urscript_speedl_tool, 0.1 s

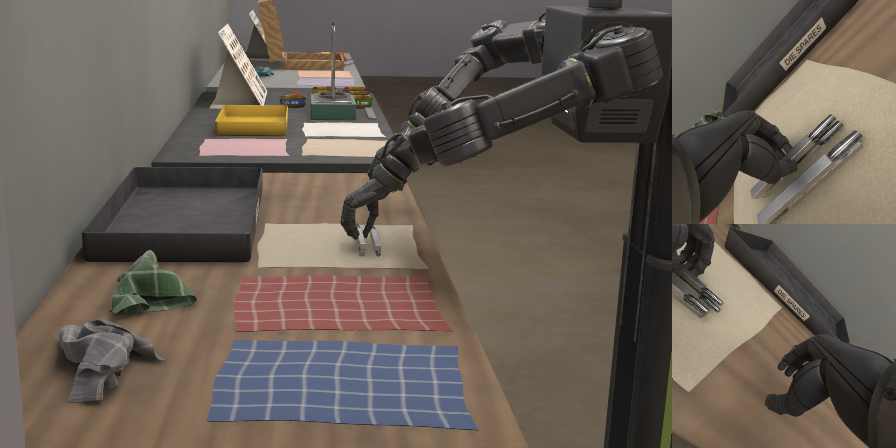R 127 497 2075, 0 100 0, -100 0 -3, 34, tips 13 16 104, 18 63 106, 3 63 105, -10 63 103, -23 65 92. L 56 540 1844, 0 100 0, 100 0 -3, 7, tips 13 -30 104, 18 -50 105, 3 -49 105, -11 -48 102, -23 -45 92. Base. Camera 570, 0 27 96, 100 -1 0

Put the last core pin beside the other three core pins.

speedl(in_tool([0.000, 0.000, 0.000, 0.00, 0.00, 0.00]), a=5) # right
rq_move(145) # right
set_thumb([0.000, 0.000, 0.000]) # right
set_index([0.000, 0.000, 0.000]) # right
set_middle([0.000, 0.000, 0.000]) # right
set_ring([0.000, 0.000, 0.000]) # right
set_little([0.000, 0.000, 0.000]) # right
speedl(in_tool([0.001, -0.001, 0.004, 0.00, 0.00, 0.00]), a=5) # left
rq_move(255) # left
set_thumb([0.000, 0.000, 0.000]) # left
set_index([0.000, 0.000, 0.000]) # left
set_middle([0.000, 0.000, 0.000]) # left
set_ring([0.000, 0.000, 0.000]) # left
set_little([0.000, 0.000, 0.000]) # left
set_base([0.000, 0.000, 0.00])
